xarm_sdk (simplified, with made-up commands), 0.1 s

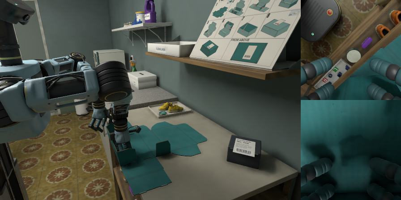R 398 -31 880, 0 0 -100, 1 -100 0, 41, tips 19 -29 113, 19 28 113, -19 28 113, -19 -28 113. L 334 167 927, 0 -1 -100, 73 68 0, 41, tips 19 29 113, 19 -29 113, -19 -28 113, -19 28 112. Base. Camera 257 -784 1403, 33 88 -33, 93 -37 -4
right.set_servo_cartesian([397.8, -31.4, 879.8, -180.0, -0.1, 0.5])
right.set_gripper_position(310)
right.move_thumb(18.6, -28.6, 113.0)
right.move_index(18.6, 28.3, 113.0)
right.move_middle(-18.6, 28.4, 112.9)
right.move_ring(-18.6, -28.4, 112.9)
left.set_servo_cartesian([333.9, 166.8, 926.9, -179.8, 0.2, 132.7])
left.set_gripper_position(311)
left.move_thumb(18.6, 28.5, 112.7)
left.move_index(18.6, -28.5, 113.1)
left.move_middle(-18.6, -28.4, 112.6)
left.move_ring(-18.6, 28.3, 112.5)
base.move(0.0, 0.0, 0.0)

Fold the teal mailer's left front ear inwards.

right.set_servo_cartesian([397.6, -32.2, 875.6, -179.8, 0.0, 0.6])
right.set_gripper_position(340)
right.move_thumb(18.6, -30.4, 113.9)
right.move_index(18.6, 31.1, 114.7)
right.move_middle(-18.6, 31.3, 114.8)
right.move_ring(-18.6, -28.8, 113.1)
left.set_servo_cartesian([364.0, 157.8, 929.3, -180.1, 0.0, 110.7])
left.set_gripper_position(308)
left.move_thumb(18.6, 29.1, 113.2)
left.move_index(18.6, -28.5, 112.1)
left.move_middle(-18.6, -28.7, 112.5)
left.move_ring(-18.6, 27.3, 112.5)
base.move(0.1, 0.0, 0.0)
